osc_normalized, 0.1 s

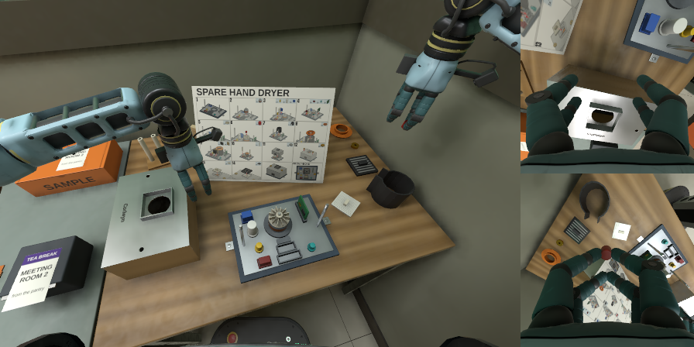R 517 -310 1112, 0 0 -100, -86 51 0, 9, tips 19 -14 130, 19 12 131, -19 5 128, -19 -6 128. L 443 168 981, -1 0 -100, -86 -50 0, 78, tips 19 48 131, 19 -47 131, -19 -48 131, -19 48 131. Base. Camera 130 0 1391, 63 1 -78, 1 -100 0

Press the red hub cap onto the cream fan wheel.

[-0.056, 0.133, -0.082, 0.000, 0.000, 0.000, 1.00, 0.000, 0.000, 0.000, 0.000, 0.000, 0.000, 0.000, 0.000, 0.000, 0.000, 0.000, 0.000, 0.000, 0.000, 0.000, 0.000, 0.000, 0.000, -0.42, 0.000, 0.000, 0.000, 0.000, 0.000, 0.000, 0.000, 0.000, 0.000, 0.000, 0.000, 0.000, 0.000, 0.000, 0.000]
